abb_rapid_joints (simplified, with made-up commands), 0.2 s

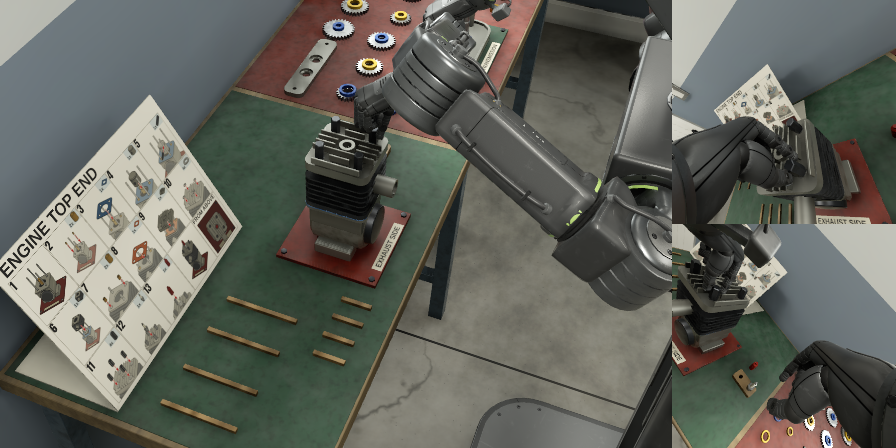R joints 129 81 -125 128 75 -58 36, 454 -289 1072, 0 0 -100, 97 26 0, 15, tips 13 20 104, 13 58 105, 5 37 62, -8 34 55, -18 33 50. L joints 116 -7 -117 90 83 -81 122, 500 -82 1042, 3 3 -100, -90 -44 -3, 1, tips 3 -28 105, 22 -46 107, 6 -38 58, -8 -34 53, -18 -35 47. Torso joints 759. Base. Camera 150 930 1954, 26 -63 -73, -92 -38 1
T_ROB_R: MoveAbsJ [128.6,81.3,-124.7,128.2,75.4,-58.0,36.4], v10, fine, tool0;
T_ROB_R: g_MoveTo 14.5;
T_ROB_R: Set_thumb [12.5,20.3,104.0];
T_ROB_R: Set_index [12.7,58.3,105.0];
T_ROB_R: Set_middle [5.5,36.5,62.5];
T_ROB_R: Set_ring [-8.0,33.7,55.1];
T_ROB_R: Set_little [-18.0,33.0,50.0];
T_ROB_L: MoveAbsJ [115.9,-7.5,-117.3,90.0,82.5,-80.6,121.8], v10, fine, tool0;
T_ROB_L: g_MoveTo 1.4;
T_ROB_L: Set_thumb [3.3,-27.8,105.1];
T_ROB_L: Set_index [22.1,-45.9,106.6];
T_ROB_L: Set_middle [5.7,-37.7,58.2];
T_ROB_L: Set_ring [-8.0,-34.1,52.5];
T_ROB_L: Set_little [-18.3,-34.6,47.2];
Set_torso [759.3];
Set_base [0.0,0.0,0.0];

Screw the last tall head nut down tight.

T_ROB_R: MoveAbsJ [128.6,81.4,-124.7,128.2,75.4,-58.0,36.3], v10, fine, tool0;
T_ROB_R: g_MoveTo 14.3;
T_ROB_R: Set_thumb [11.9,20.4,104.0];
T_ROB_R: Set_index [12.1,58.2,105.1];
T_ROB_R: Set_middle [5.4,36.7,62.2];
T_ROB_R: Set_little [-17.9,32.9,50.1];
T_ROB_L: g_MoveTo 5.2;
T_ROB_L: Set_thumb [3.8,-24.8,104.6];
T_ROB_L: Set_index [22.6,-49.4,106.0];
T_ROB_L: Set_middle [5.7,-37.7,57.4];
T_ROB_L: Set_ring [-8.0,-34.1,52.6];
T_ROB_L: Set_little [-18.2,-34.6,47.2];
Set_base [0.0,-0.1,0.0];
